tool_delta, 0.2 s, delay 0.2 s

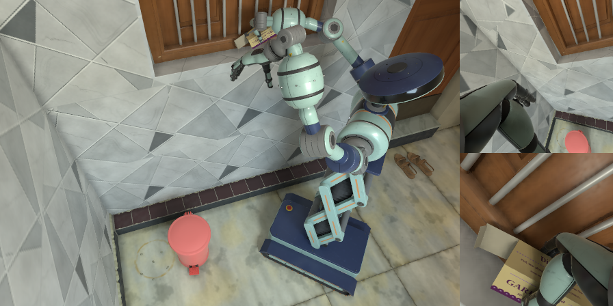R 153 958 1503, 28 92 28, -34 -18 92, 59, tips 15 10 124, 21 84 125, 4 84 125, -13 86 122. L 82 693 837, 0 100 0, 89 0 -45, 96, tips 15 12 123, 21 -106 124, 4 -106 125, -13 -107 122. Camera 2301, 1 79 61, 100 -1 0

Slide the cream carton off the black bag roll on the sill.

R501501493499493499485t498511499i500497500m500494499r500499500 L500501500500500500500
